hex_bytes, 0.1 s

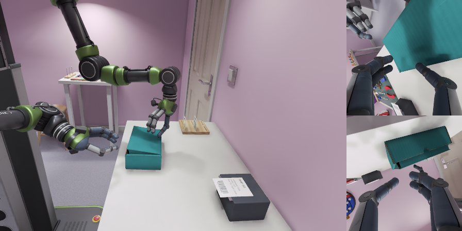R -188 368 582, 85 34 40, -30 -30 91, 22, tips 0 -20 145, 12 19 147, -12 19 146. L -44 367 685, -35 77 -54, 47 64 61, 48, tips 0 33 145, 12 -32 147, -12 -32 146. Base. Camera 1304, 3 39 92, 100 -7 0

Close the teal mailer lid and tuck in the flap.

7A27678288127C68DBD3A8008008008008008008008008008297DA8067B47BE7519FD800800800800800800800800800800800800
